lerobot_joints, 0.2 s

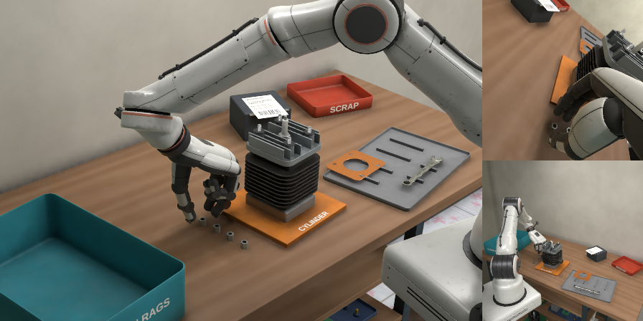R joints -48 47 79 -57 96 112, 529 353 40, 0 1 -100, 15 -99 -1, 30, tips 22 41 177, 34 93 178, 9 93 178, -14 57 90, -31 56 79. Torso joints 508. Base. Camera -661 964 904, 75 -44 -49, -49 -87 2
{"j1.pos": -48.1, "j2.pos": 46.6, "j3.pos": 79.3, "j4.pos": -56.7, "j5.pos": 96.0, "j6.pos": 111.8, "grip.pos": 22, "thumb_x.pos": 21.6, "thumb_y.pos": 41.0, "thumb_z.pos": 176.9, "index_x.pos": 33.5, "index_y.pos": 92.7, "index_z.pos": 178.4, "middle_x.pos": 8.7, "middle_y.pos": 92.6, "middle_z.pos": 178.3, "ring_x.pos": -13.9, "ring_y.pos": 57.2, "ring_z.pos": 90.2, "little_x.pos": -30.6, "little_y.pos": 56.1, "little_z.pos": 79.2, "t1.pos": 507.7, "forward.pos": 0.0, "left.pos": 0.0, "turn_left.pos": 0.0}

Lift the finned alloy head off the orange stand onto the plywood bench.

{"j1.pos": -48.1, "j2.pos": 44.3, "j3.pos": 79.5, "j4.pos": -57.7, "j5.pos": 98.2, "j6.pos": 109.5, "grip.pos": 44, "thumb_x.pos": 21.6, "thumb_y.pos": 23.0, "thumb_z.pos": 176.8, "index_x.pos": 33.6, "index_y.pos": 109.7, "index_z.pos": 178.3, "middle_x.pos": 8.7, "middle_y.pos": 110.7, "middle_z.pos": 178.2, "ring_x.pos": -14.0, "ring_y.pos": 57.1, "ring_z.pos": 92.2, "little_x.pos": -30.8, "little_y.pos": 57.1, "little_z.pos": 82.6, "t1.pos": 507.7, "forward.pos": -0.1, "left.pos": 0.0, "turn_left.pos": 0.0}
